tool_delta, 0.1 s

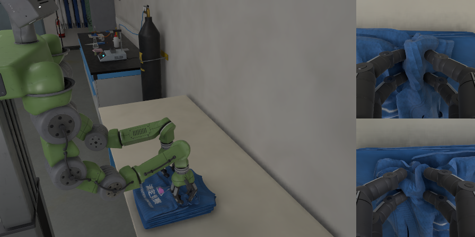R 23 886 969, 7 100 2, -94 7 -34, 21, tips 19 -18 147, 18 19 147, -18 18 147, -18 -20 147. L -44 886 1153, 7 100 2, 94 -7 35, 21, tips 19 18 147, 18 -19 147, -18 -18 147, -18 19 147. Base. Camera 982, 0 46 89, 100 0 0

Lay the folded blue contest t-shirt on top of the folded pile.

R500499500499501500502t500499500i500501499m500502500r500495501 L500501500500500500503t500503500i500499500m500498500r500502500 B500500500
